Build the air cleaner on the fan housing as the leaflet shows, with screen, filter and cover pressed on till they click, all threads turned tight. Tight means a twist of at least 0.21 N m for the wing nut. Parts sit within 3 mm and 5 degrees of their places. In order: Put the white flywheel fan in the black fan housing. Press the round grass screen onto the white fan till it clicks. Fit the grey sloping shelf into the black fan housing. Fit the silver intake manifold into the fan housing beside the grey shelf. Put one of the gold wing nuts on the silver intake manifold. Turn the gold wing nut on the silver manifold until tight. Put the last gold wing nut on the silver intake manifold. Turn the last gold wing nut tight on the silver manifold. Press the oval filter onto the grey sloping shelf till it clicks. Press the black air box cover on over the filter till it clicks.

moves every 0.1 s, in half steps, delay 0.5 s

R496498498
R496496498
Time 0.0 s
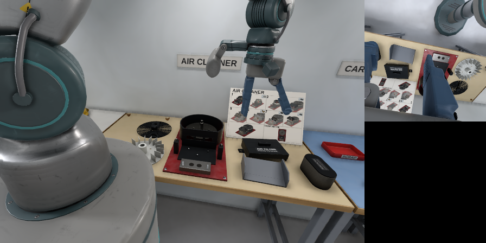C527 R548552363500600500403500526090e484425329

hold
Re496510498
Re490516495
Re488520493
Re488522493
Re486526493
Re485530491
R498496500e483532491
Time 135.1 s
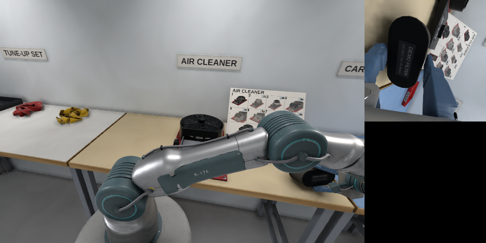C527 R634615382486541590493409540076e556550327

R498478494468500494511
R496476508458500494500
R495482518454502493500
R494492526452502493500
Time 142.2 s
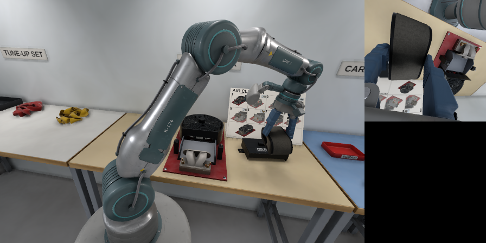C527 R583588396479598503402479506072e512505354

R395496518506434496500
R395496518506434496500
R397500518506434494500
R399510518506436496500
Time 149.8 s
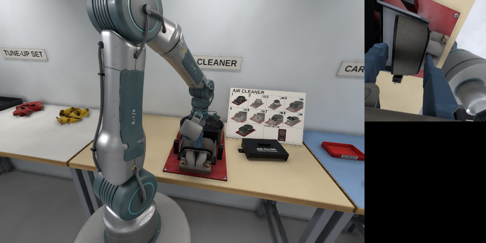C527 R519605404501600497483497402076e470491340

R604498532498556502500
R606498532498554502500
R606500534498554502500
R606500534498554502500
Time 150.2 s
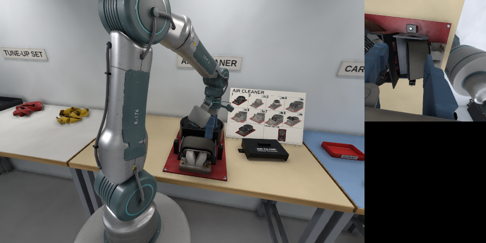C527 R536599409497600495454495412076e482494351

R604498534498554502500
R604498534498554502500
R604500532498554500500
R600510530500552500500
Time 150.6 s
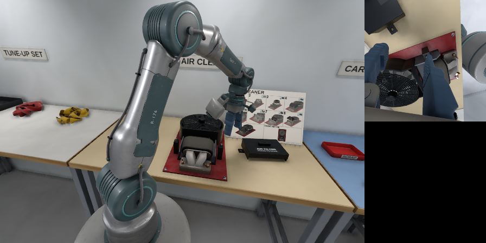C527 R559599416492600495423491437076e499502362

R590522529500546502500
R563542520500534502500
R535558512500520500500
R514554503
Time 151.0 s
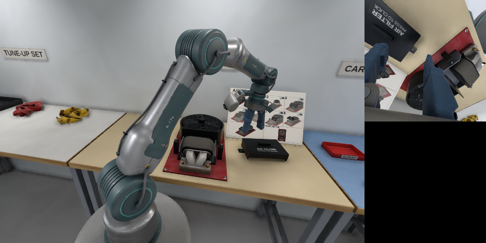C527 R581599424488599497405488473076e517515371

R504540500
R498522498
R496506498500500498500
hold
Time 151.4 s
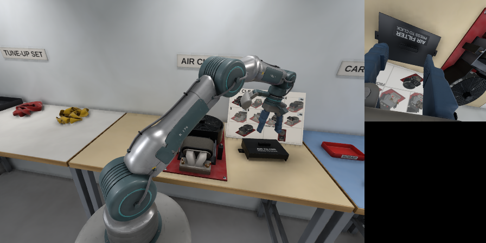C527 R598606429485599500401485503076e530530376

hold
R498514498502500500500
R496528500
R496538498
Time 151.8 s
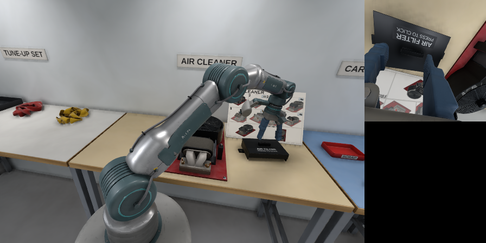C527 R599614429486599500401486504076e531531377

R498536498
R502524498
R504508498502502500500
hold
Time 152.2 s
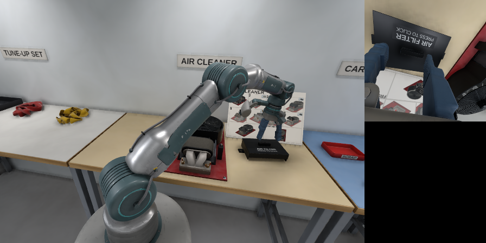C527 R599616429486599501401486504076e531532377

R500500496
hold
R500498498500500500460
R498496498500500500460
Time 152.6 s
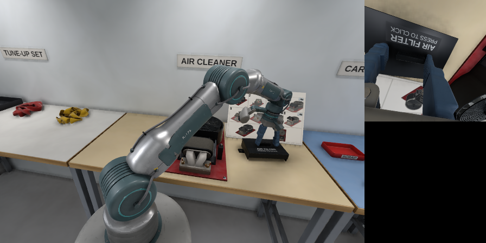C527 R599623430486599501401486504076e532533378

R498498498500500500460
R498498498500500500460
R498498498500500500490
R498498498500500500490
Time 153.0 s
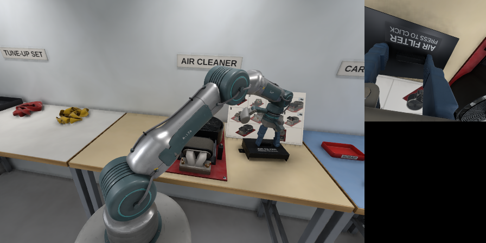C527 R599623430486599501401486505076e532534377

R498498498500500500490
hold
R498492496
R498480496
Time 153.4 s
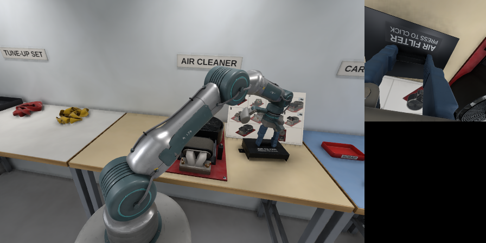C527 R600623430486599501401486505060e532534378

R498462498
R498444498
R500440498
R500452498
R498474498
R498488498
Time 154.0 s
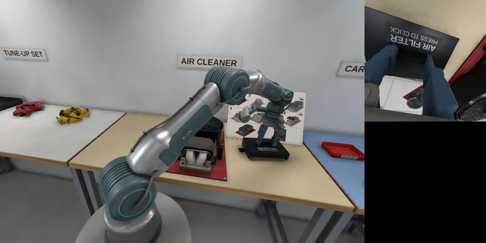C527 R599620430486599501401486505060e532533377

hold
hold
hold
R498482496
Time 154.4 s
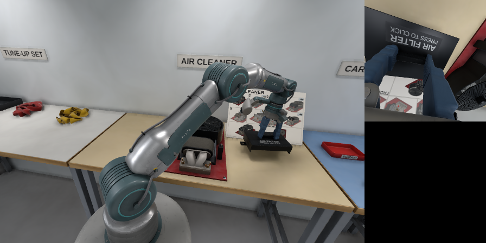C527 R600611430486599501401486505060e531531376

R498462496
R496434498
R488414497
R466406492500502500500
R443416489
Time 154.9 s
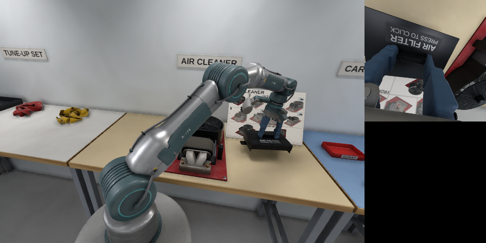C527 R600610430486599501401486505060e531531376

R419440485500504500500
R405466484500504500500
R397486482500504500500
R397494482500504502500
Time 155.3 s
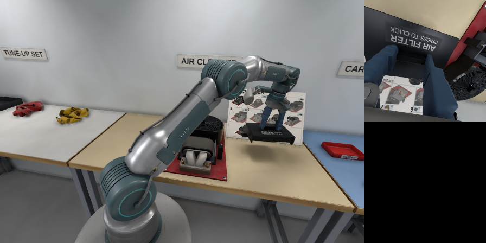C527 R598596430486599501401486505060e529528375

R395496480500504502500
R397494482500504502500
R395494482500504500500
R395496482500504500500
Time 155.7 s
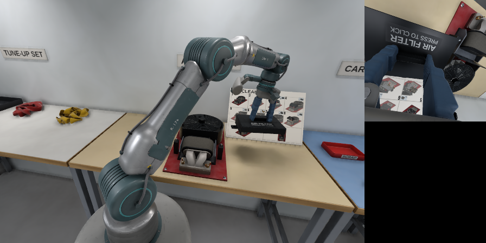C527 R578586427487599502401487508060e512511368

R395496480500504500500
R397496480502504502500
R397496482502504502500
R397496482500504502500
